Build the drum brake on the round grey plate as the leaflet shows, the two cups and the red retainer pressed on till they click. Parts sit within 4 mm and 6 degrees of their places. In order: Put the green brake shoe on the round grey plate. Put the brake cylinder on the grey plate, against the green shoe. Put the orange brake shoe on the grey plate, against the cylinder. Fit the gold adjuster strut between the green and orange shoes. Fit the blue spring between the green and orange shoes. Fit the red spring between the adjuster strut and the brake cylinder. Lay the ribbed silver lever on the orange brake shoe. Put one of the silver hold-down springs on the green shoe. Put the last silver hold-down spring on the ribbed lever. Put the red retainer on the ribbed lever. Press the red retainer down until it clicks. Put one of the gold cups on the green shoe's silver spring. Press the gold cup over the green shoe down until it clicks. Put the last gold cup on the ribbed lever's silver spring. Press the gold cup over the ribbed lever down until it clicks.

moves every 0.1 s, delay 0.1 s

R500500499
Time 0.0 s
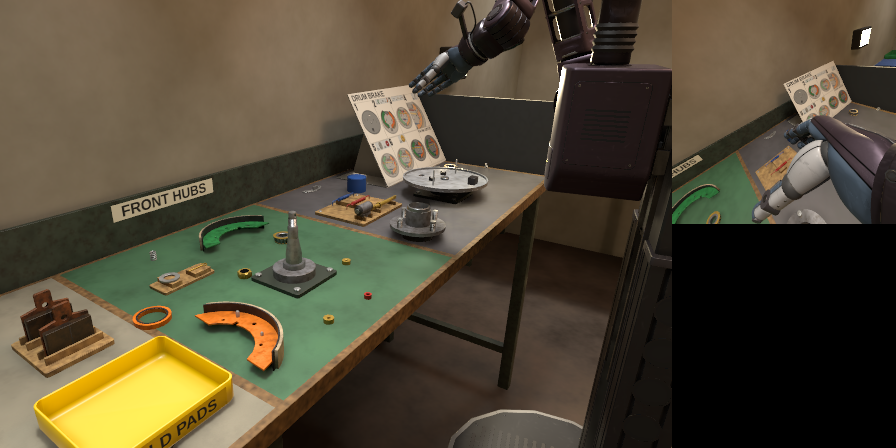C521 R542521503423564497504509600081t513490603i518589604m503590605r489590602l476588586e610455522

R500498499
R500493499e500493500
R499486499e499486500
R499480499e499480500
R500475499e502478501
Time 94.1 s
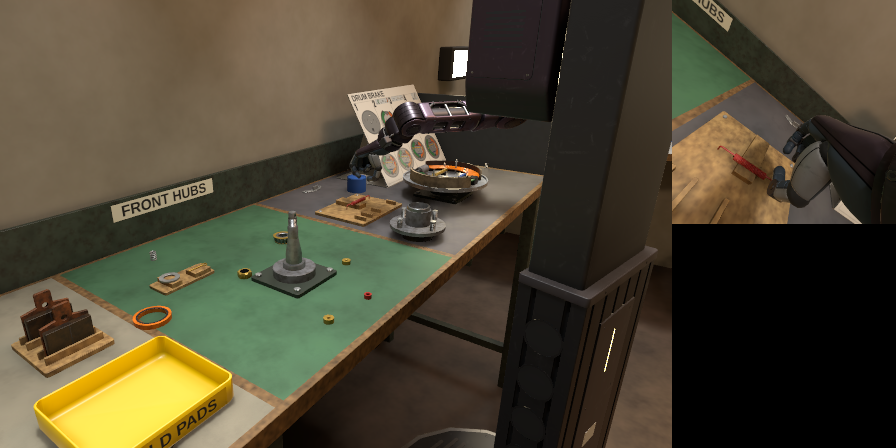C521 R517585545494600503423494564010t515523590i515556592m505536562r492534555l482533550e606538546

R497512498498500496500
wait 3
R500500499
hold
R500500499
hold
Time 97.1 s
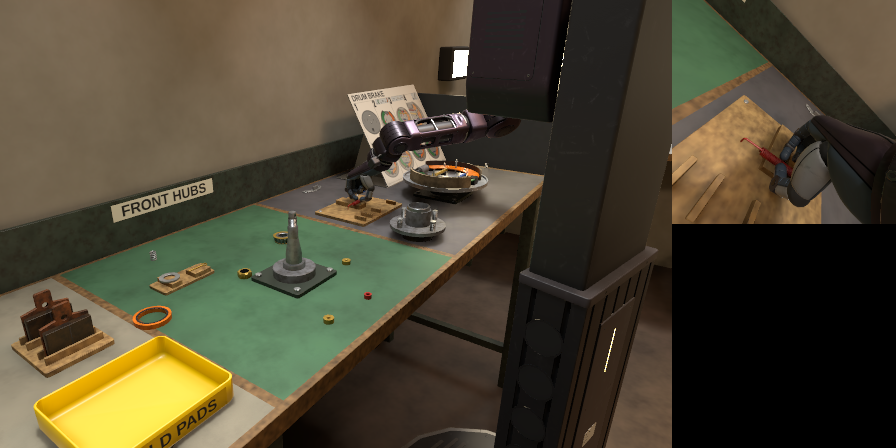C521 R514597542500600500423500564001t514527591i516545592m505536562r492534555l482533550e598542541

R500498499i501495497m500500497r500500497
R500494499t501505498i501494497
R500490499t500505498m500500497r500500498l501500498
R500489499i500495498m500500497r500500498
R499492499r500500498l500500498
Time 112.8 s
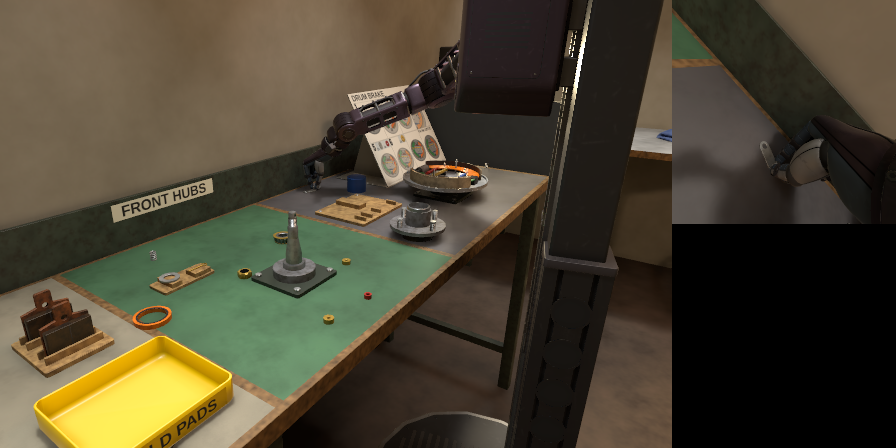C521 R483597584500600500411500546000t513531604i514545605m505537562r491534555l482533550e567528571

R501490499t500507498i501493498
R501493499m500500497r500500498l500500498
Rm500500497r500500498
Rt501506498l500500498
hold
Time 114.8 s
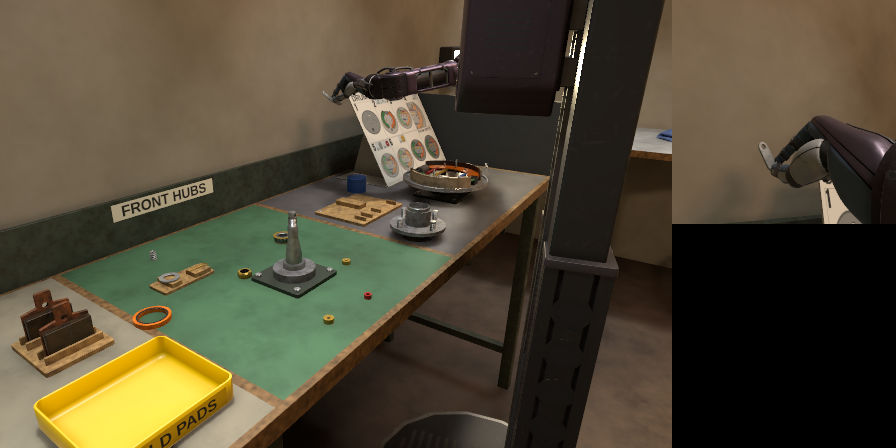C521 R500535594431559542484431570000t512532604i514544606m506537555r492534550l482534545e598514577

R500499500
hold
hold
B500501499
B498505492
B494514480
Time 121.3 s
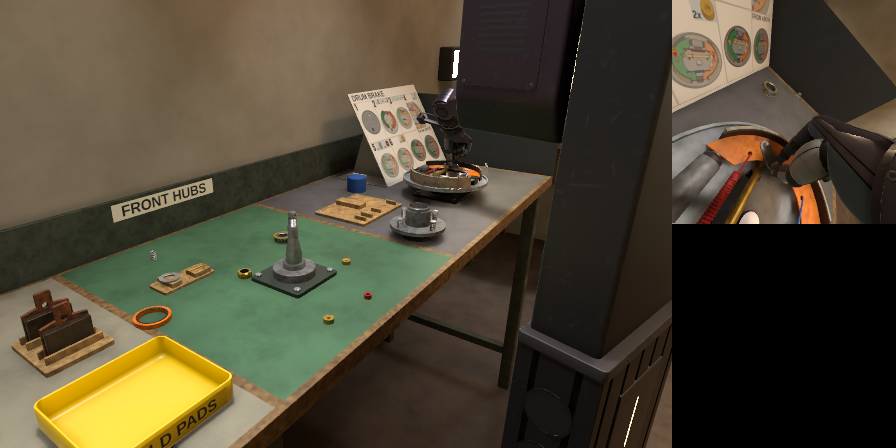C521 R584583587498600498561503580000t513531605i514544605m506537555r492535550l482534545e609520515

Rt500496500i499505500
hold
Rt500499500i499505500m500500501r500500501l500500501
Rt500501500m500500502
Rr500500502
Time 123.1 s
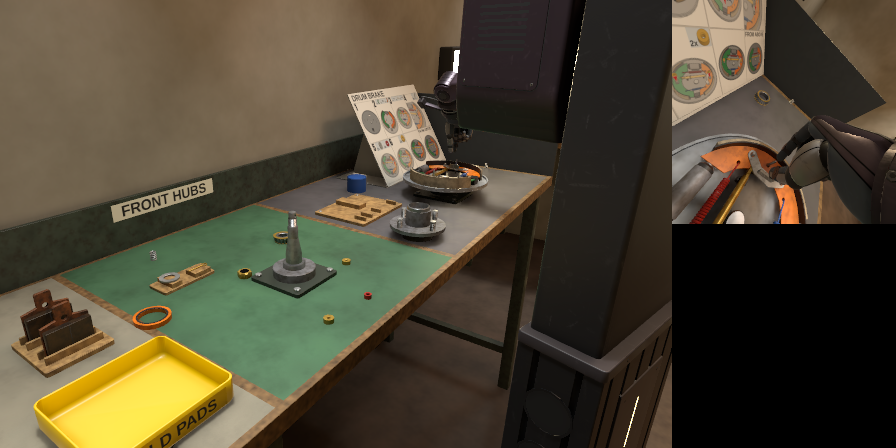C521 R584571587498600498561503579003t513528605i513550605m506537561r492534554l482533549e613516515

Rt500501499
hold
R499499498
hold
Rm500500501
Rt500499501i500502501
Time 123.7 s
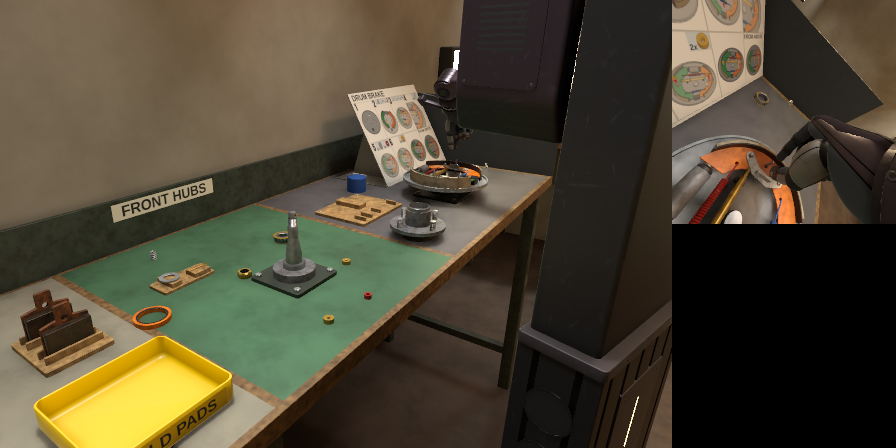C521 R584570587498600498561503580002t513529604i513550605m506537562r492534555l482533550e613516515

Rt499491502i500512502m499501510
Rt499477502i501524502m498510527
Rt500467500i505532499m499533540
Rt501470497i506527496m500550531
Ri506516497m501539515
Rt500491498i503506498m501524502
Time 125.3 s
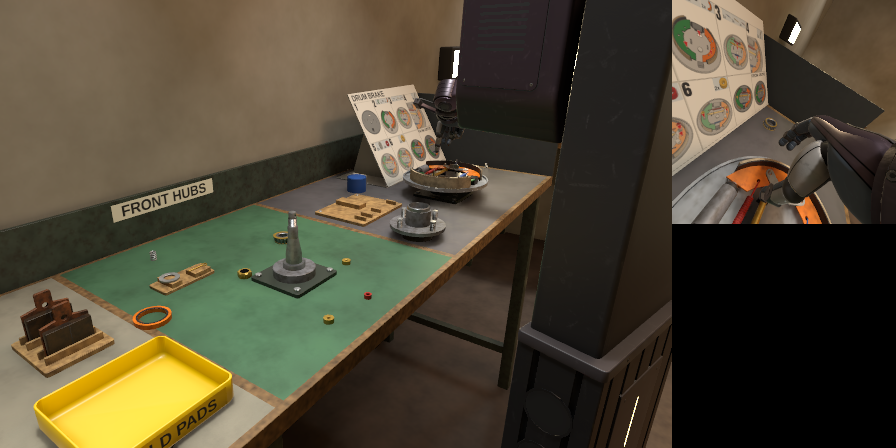C521 R575569589488595530554481582051t512507605i520569606m505573606r492534555l482533550e618518513

R478496446528492512500t500511500i500492500m500488500
R485497441524493511500t500508500i500494500m500494500
R491498448519494509500t500503500i500496500m500494500
R495500458514496507500t500500499m500498500e514521479
R498501465511497506500t501505499i500496499m500495499r500500499l500500499e514531470
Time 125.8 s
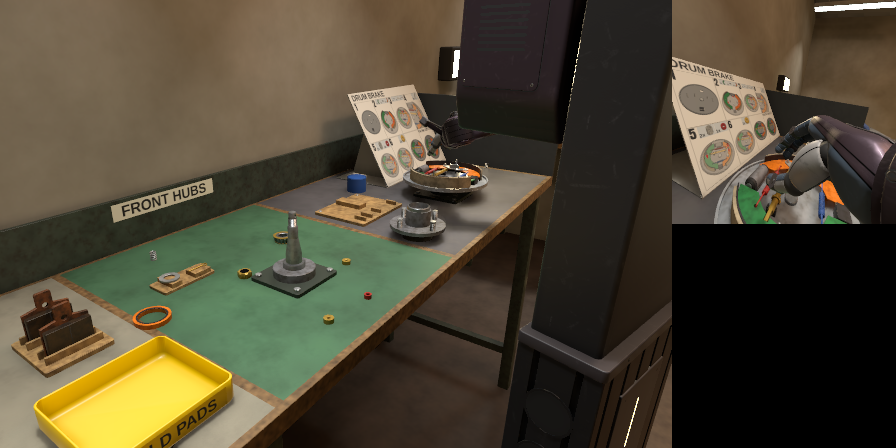C521 R565567563465568564550456574026t513520605i520558606m505559606r492534555l482533550e631526503

R500501469511498505500t500499500i500499500m500499500r500500501l501500500e513532468
R502500475510498504500t500504499i500498499m500498499r500500499e510522475
R501500485506499503500t500500501i500501500m500501500r500500501l500500501e506512485
R500500494i500501500
R499500499501500500500
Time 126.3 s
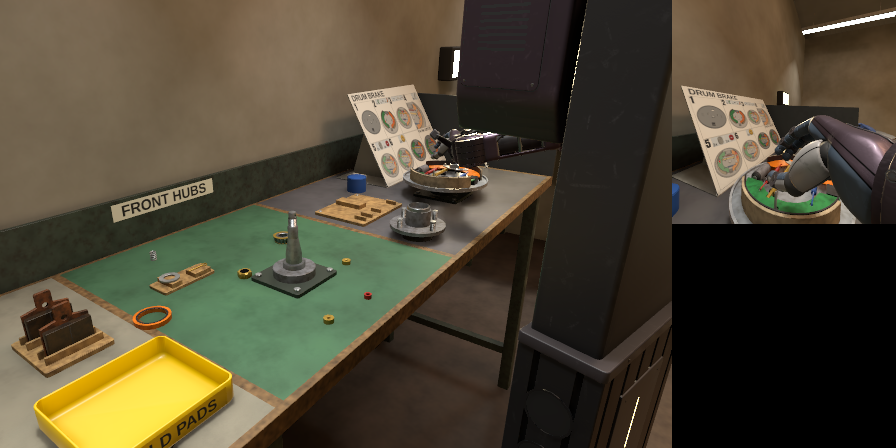C521 R565566553459557571551450570022t513522604i520556605m505557605r492534555l482533550e635535493

hold
hold
B500500502
B501499509
B501498518
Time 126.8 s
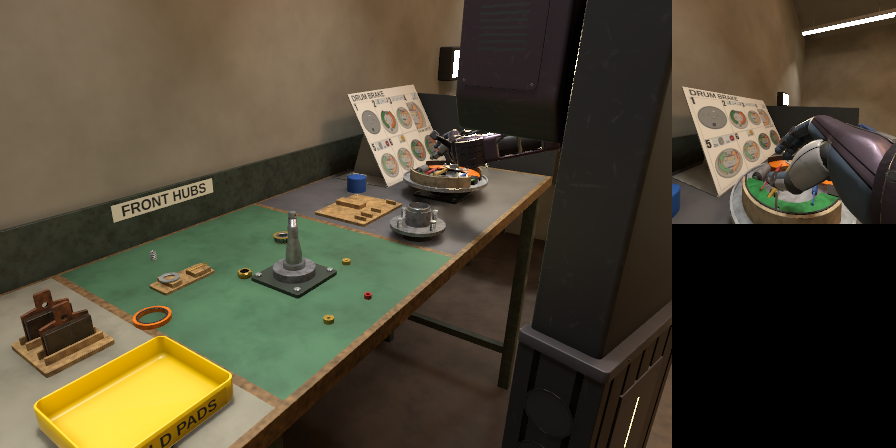C521 R565566553459557571550449570023t513522605i520557605m505557605r492534556l482533550e635536492

B502497528
B502496537
B503494546
B503493554
B504493562
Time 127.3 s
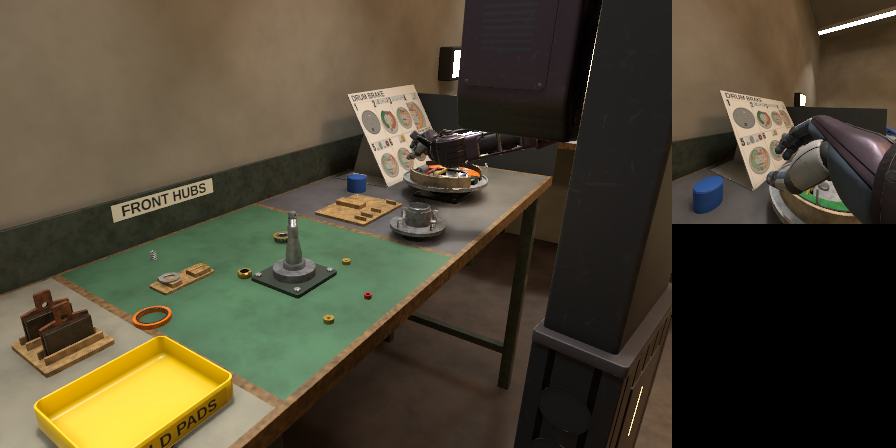C521 R544566552448557564539449577023t513522605i520557605m505557605r492534556l482533550e622536504

B504493568
B504492574
B505491576
R500500499 B505491580
B505491583
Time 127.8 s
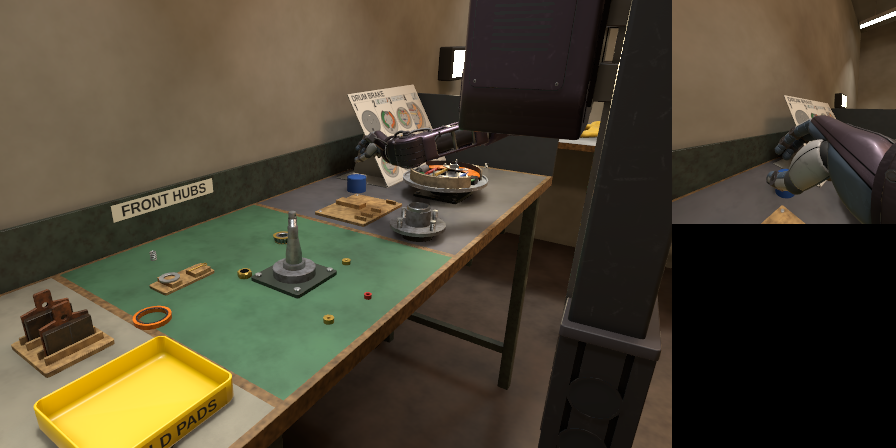C521 R507566544433557548517450585023t513522605i520557605m505557605r492534556l482533550e595536518

B505491584
B506490583
B506490582
B505491580
B504492576
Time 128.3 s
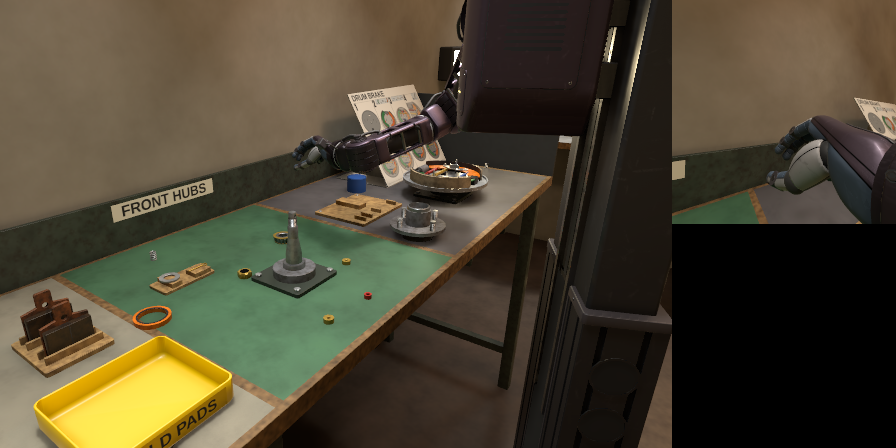C521 R470567524422557525491450586023t513522605i520557605m505557605r492534556l482533550e562536525

B504492571
B504492565
B504493558
B503495551
B503496543
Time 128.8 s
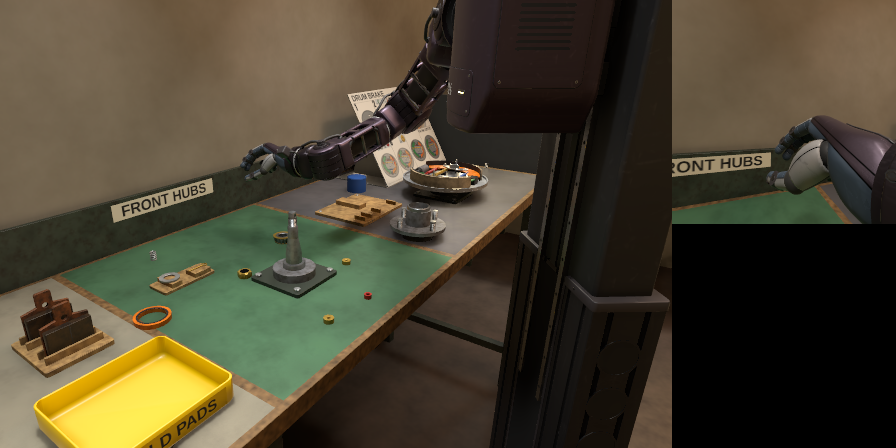C521 R449567503418557508473450582023t513522605i520557605m505557605r492534556l482533550e541536524

B502496533
B501497524
B500498514
hold
hold
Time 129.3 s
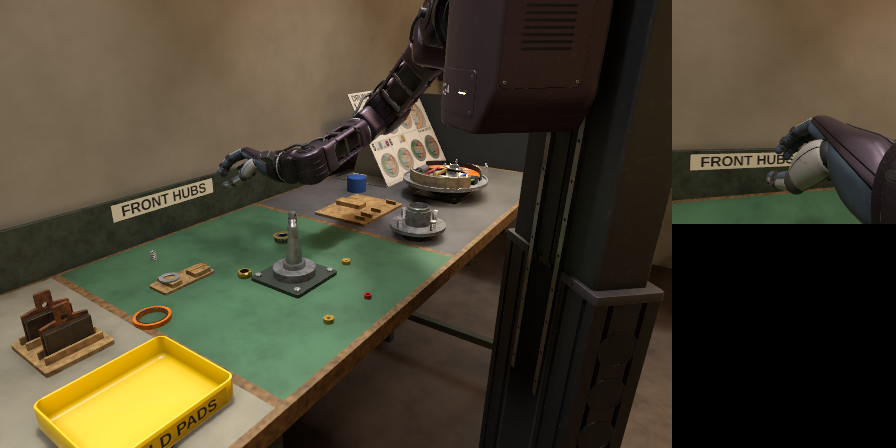C521 R441567492418557500465450579023t513522605i520557605m505557605r492534556l482533550e528536521

R493502494499497493500e498501499 B500500500
R484506489499494486500e493502496
R473514482498491479500
R466522476498490475500
R460528471499489472500
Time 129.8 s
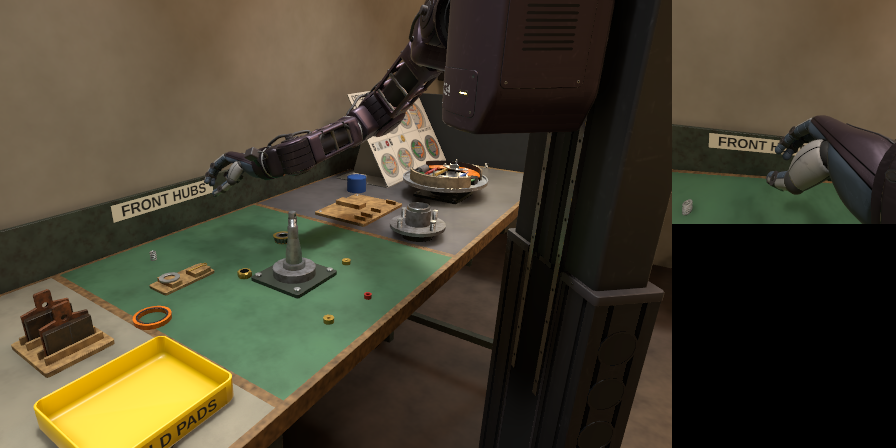C521 R434571487432573492449460576023t513522605i520557605m505557605r492534556l482533550e525537519

R458530469500487471500
R460528470500488472500
R464525473501489474500
R473519480501491480500
R483512487501493485500
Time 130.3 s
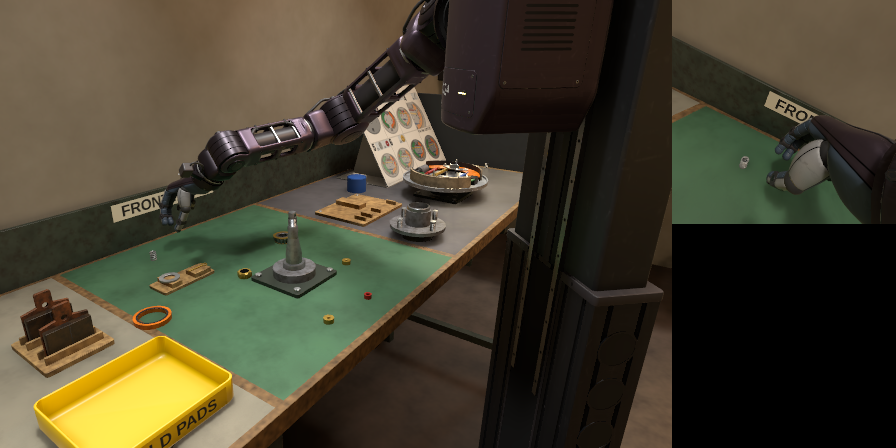C521 R415587473476596483423492563023t513522605i520557605m505557605r492534556l482533550e504538503

R493506494501496492500
R498502497501498496500
hold
hold
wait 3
R494506496
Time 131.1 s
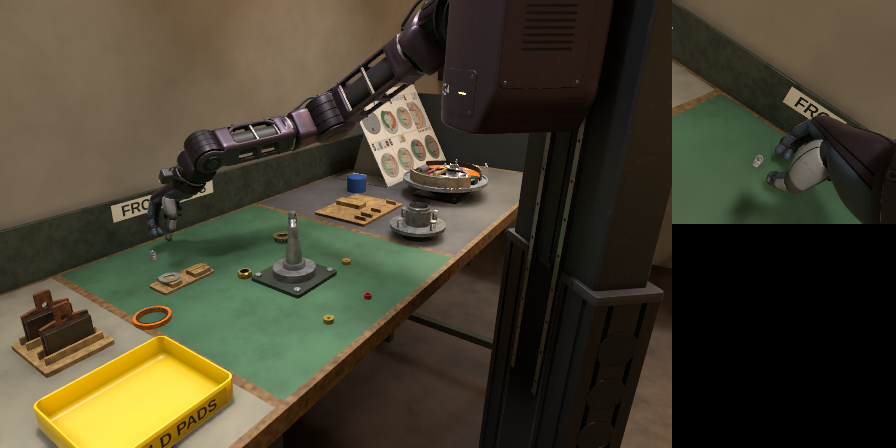C521 R412589470488598483419500559023t513522605i520557605m505557605r492534556l482533550e496536496

R488512492500501500500
R488515491
R492514493
R496513496
R499512497
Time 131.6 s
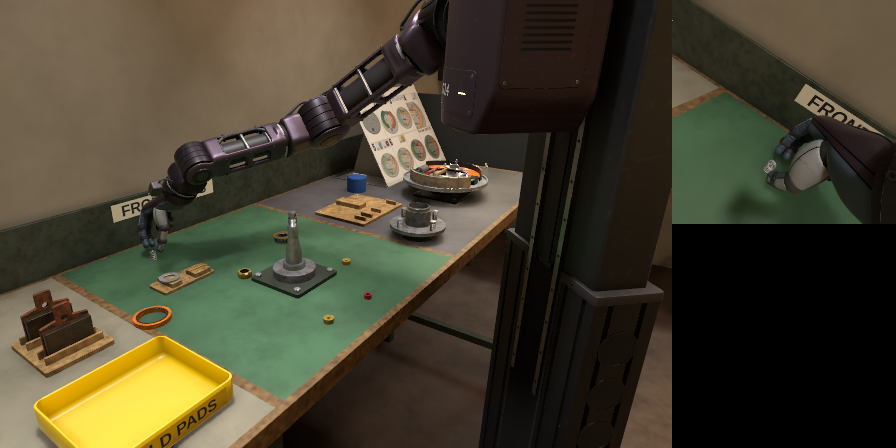C521 R408596467488598483420500560023t513522605i520557605m505557605r492534556l482533550e493538488

R500507498
hold
R501499499
Rt500507499i500496500m500495500e499497502
hold
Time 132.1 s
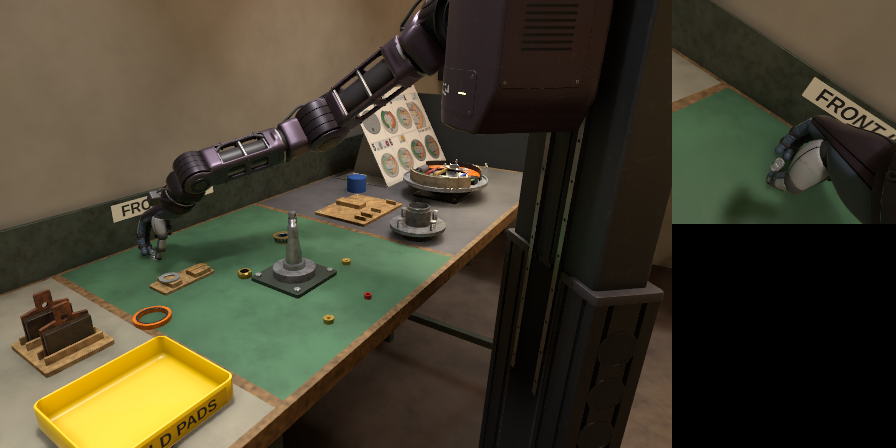C521 R407598467488598483420500560023t513522605i520557605m505557605r492534556l482533550e493538486

R501499499i500495500m500495500
Rt500504500i500495500m500495500
Rt500503500i500495500m500495500
Rt500503500i500495500m500495500
Rt500499500i499500500m500495500
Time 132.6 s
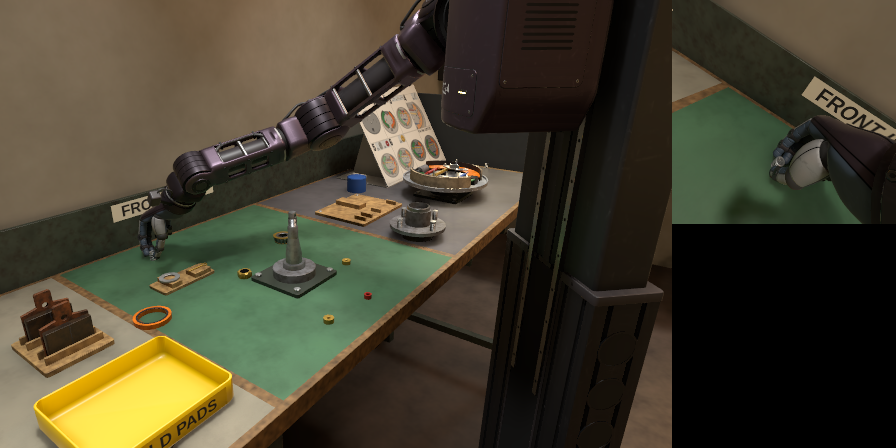C521 R407598467488598483420500560009t513529605i520550606m505549605r492534556l482533550e492538487

Rt500504499i499498499m500499499r500500499l500500499
Rt501510497i499496498m500498498r500500497l501500498
Rt500508498i500497499m500500499
Rt500507498i500497499m500498499l501500498
R501495499i499496499r500500498l500500498
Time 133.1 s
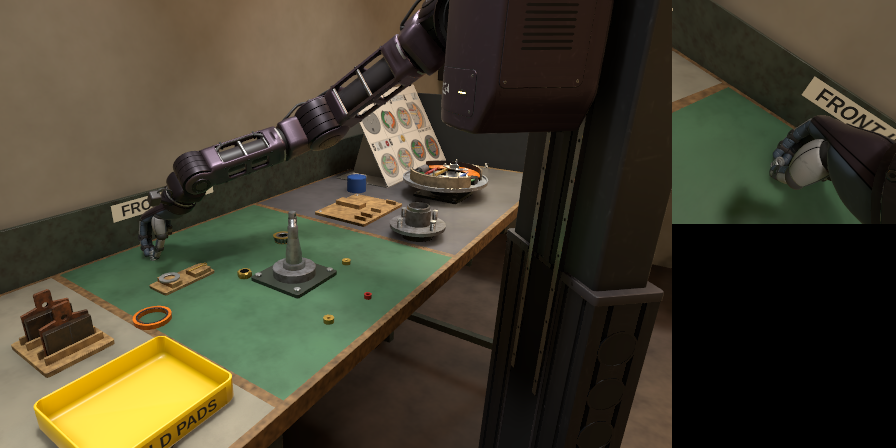C521 R407598467488598483420500560007t513530604i520549605m506549605r492534553l483533548e492538487

R500491499m499497499r500500498l500500498
R500489500r500500498l500500498
R501490500t500507498r500500498
Rl500501498
R501497499m500497499r500501498
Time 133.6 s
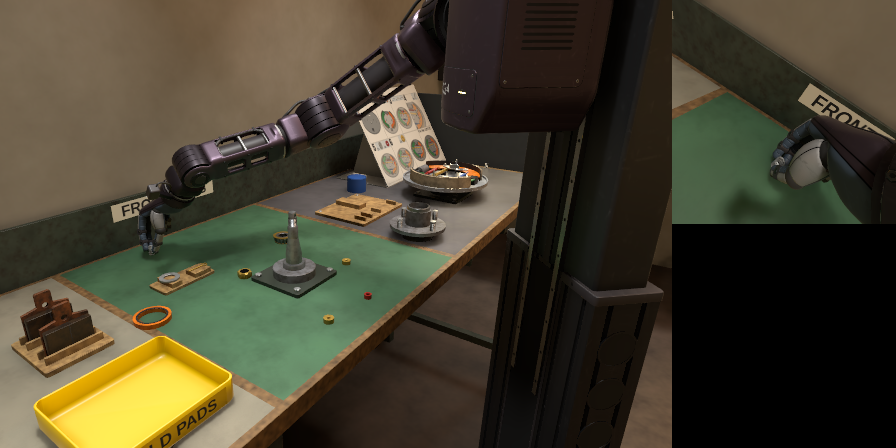C521 R407595467487598483420500560007t513530604i520549605m505548605r492534551l482533546e492537488

hold
Rl500501499
Rr499501499
R502494495500499504500t500508497i499495498m500496498
R505486488499497511500
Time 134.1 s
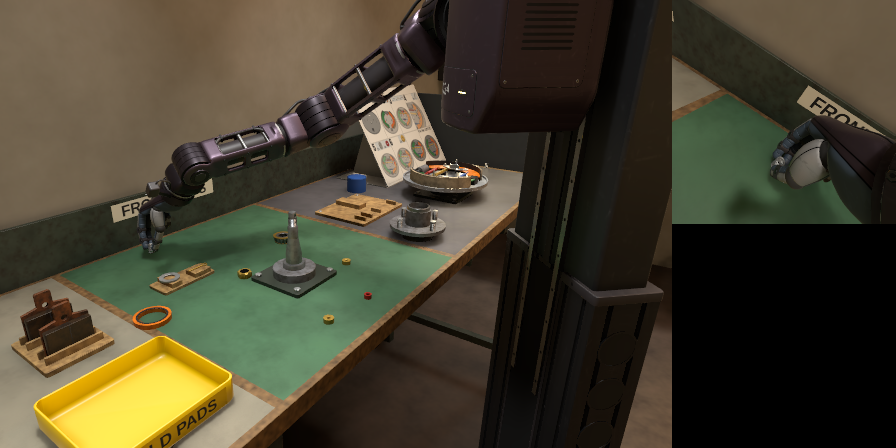C521 R407594466486598483420499559006t513530604i520549605m505548605r491535548l482535544e493537489

R508475479499496518500r500501499
R512464470498495523500l500500499
R514456464497494526500
R514453461496493527500e515510509
R514453461495493528500e513510504
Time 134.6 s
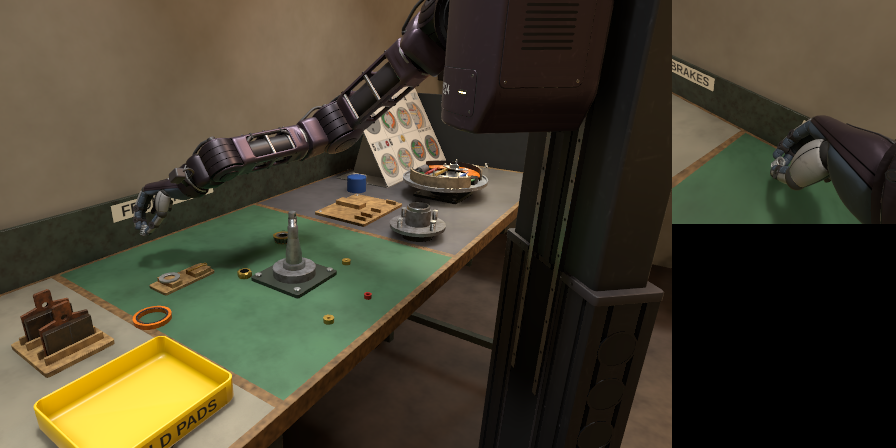C521 R411578454456587478420473553006t512530604i520549605m505548605r491536548l482535543e500541495

R514458463495493527500e512512499
R512467469494494524500e512513495
R509478477495495520500e511512494
R506488485496497514500
R504496492498498507500
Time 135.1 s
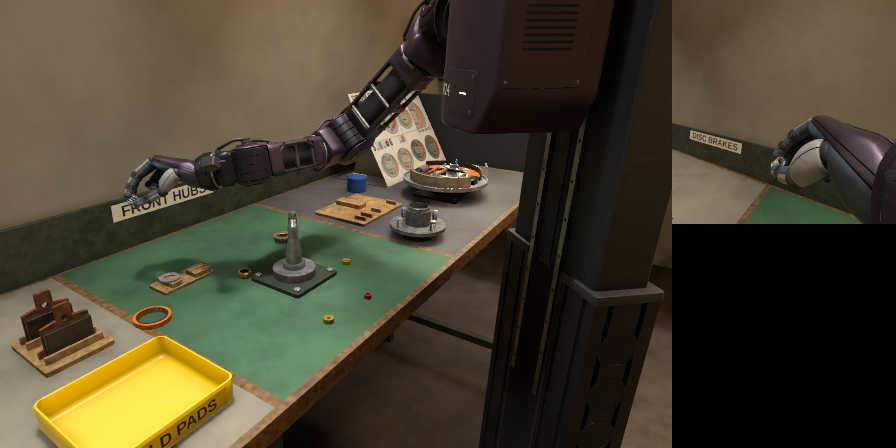C521 R416560438428560466432446549006t512530604i520549605m505548605r491536547l482535543e506547494

hold
hold
hold
B498499498
B494495492
B486490484
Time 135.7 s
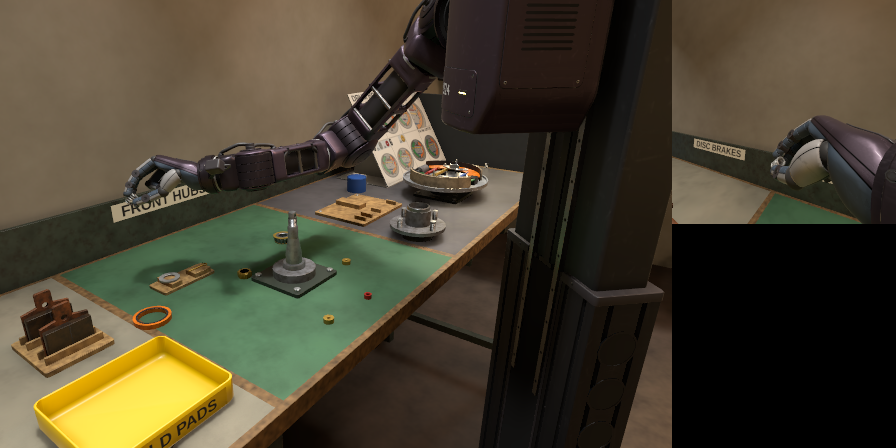C521 R416560438426557465433444549006t512530604i520549605m505548605r491536547l482535543e509548495

B478484475
B471479467
B465475459
B458472452
B453468446
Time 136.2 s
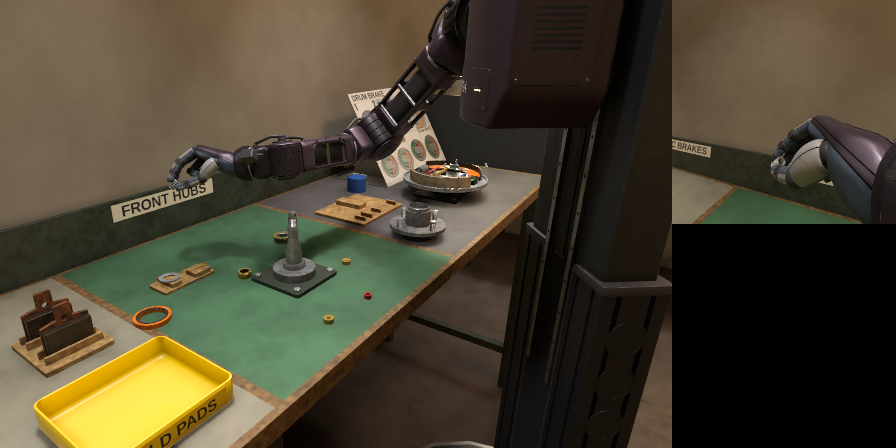C521 R429560463423557472438444556006t512530604i520549605m505548605r491536547l482535543e526548510

B448465441
B445463437
B443462434
B440461431
B440461432
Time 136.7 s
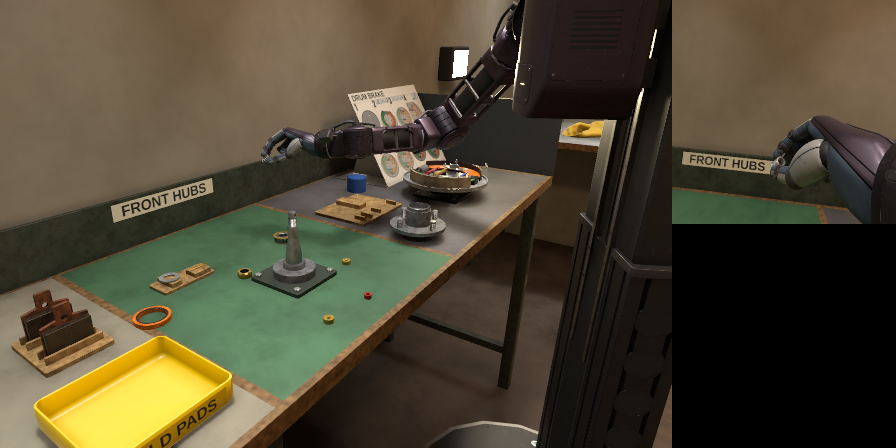C521 R472560520419557491454444569006t512530604i520549605m505548605r491536547l482535543e583548544

B440461432
B442462434
B444463436
B448465440
B452467445
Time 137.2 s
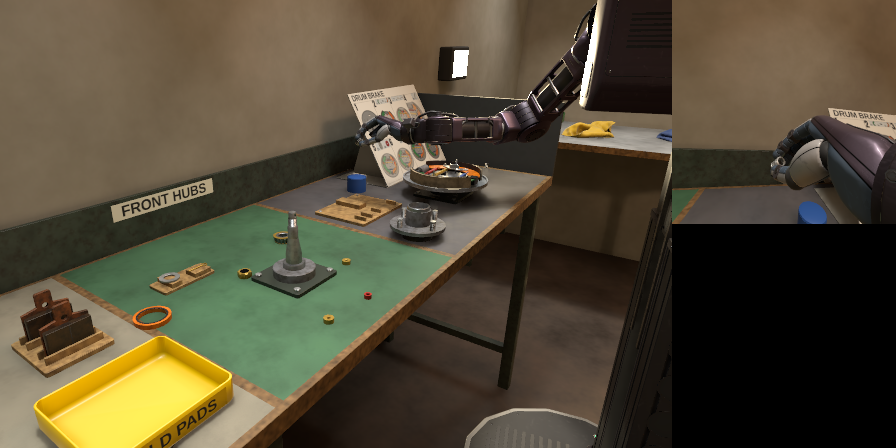C521 R522560560419557509470444577006t512530604i520549605m505548605r491536547l482535543e629548558

B458471452
B463475458
B471480465
B477484473
B485488482
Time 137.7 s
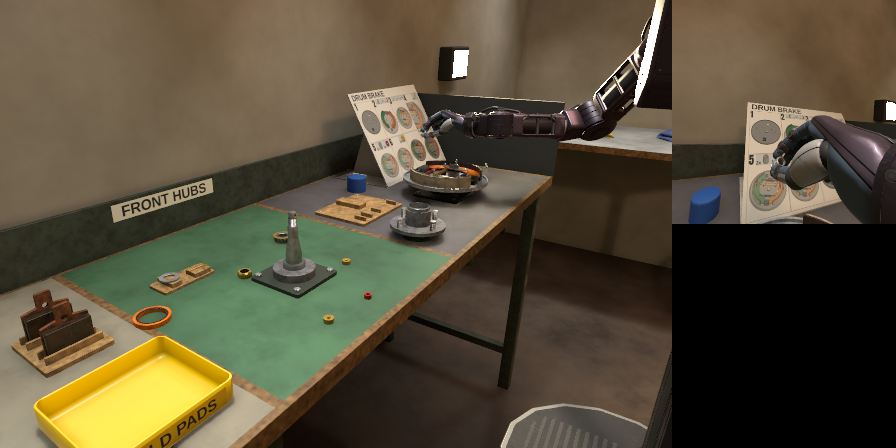C521 R569559584422557524485444582006t512530604i520549605m505548605r491536547l482535543e675548563

B492494491
hold
R497501500
hold
hold
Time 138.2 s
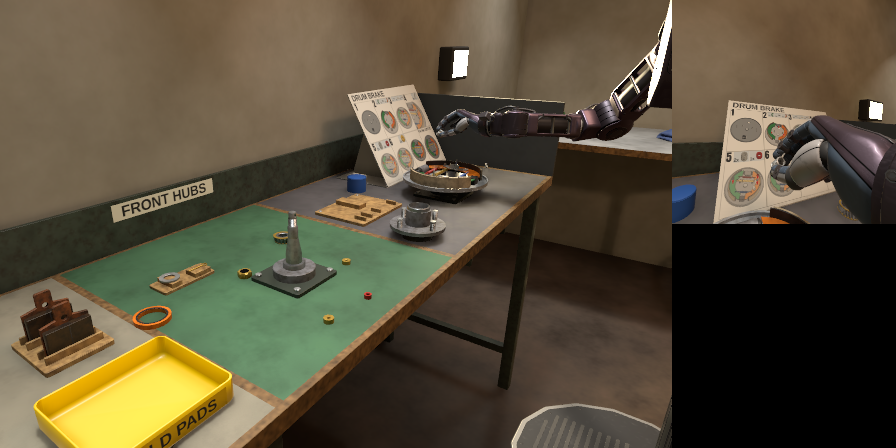C521 R574560586422557526486444582006t512530604i520549605m505548605r491536547l482535543e679548563

hold
hold
hold
R497500499500500499500
R487500499497497494500
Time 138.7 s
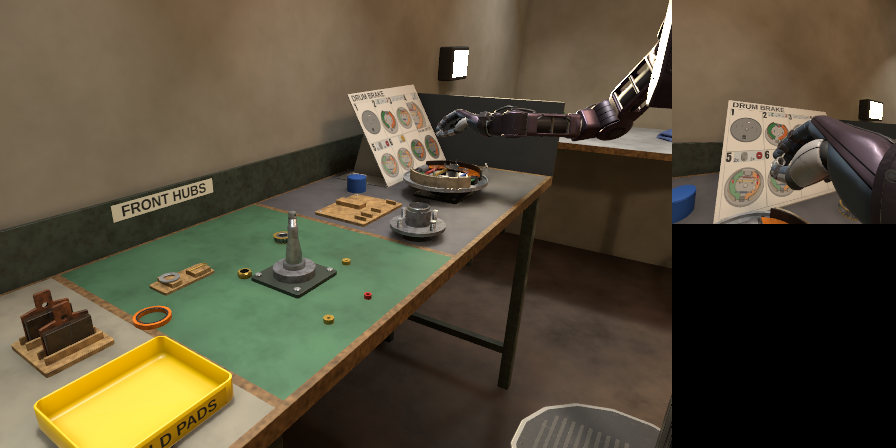C521 R575560587422557526486444582006t512530604i520549605m505548605r491536547l482535543e679548563

R473501498494494488500
R459503491491491480500
R453507480489489474500
R465509463489487470500e452472505
R484510449489486469500e463476502
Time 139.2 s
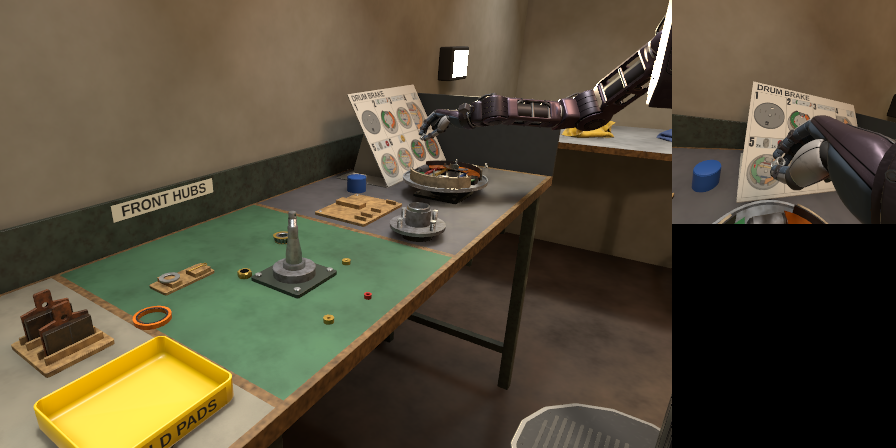C521 R558563581441581507461464585006t512530604i520549605m505548605r491536547l482535543e659538566

R506511447491487472500e479485501
R520511452493489476500e490493500
R522511464495492482500
R516510477496495487500
R509508488498497493500
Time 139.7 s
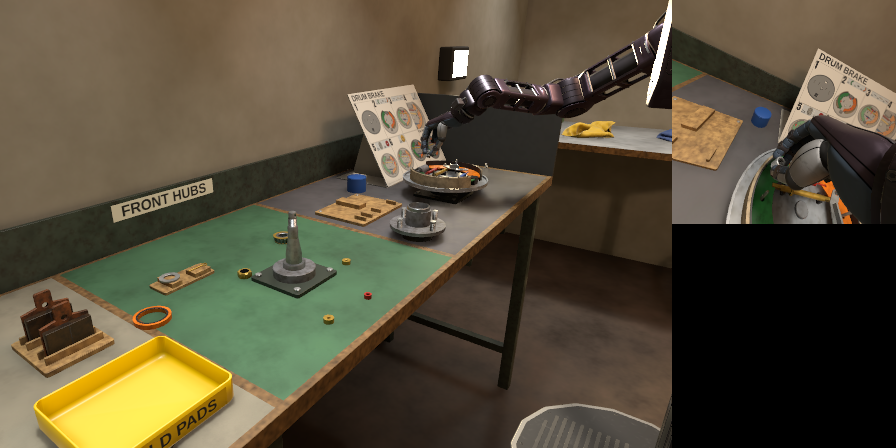C521 R563569560477597489438494578006t512530604i520549605m505548605r491536547l482535543e653534566

R504504495499498497500e500495503
hold
hold
Rt499508498m500496498r500500499l500501500
hold
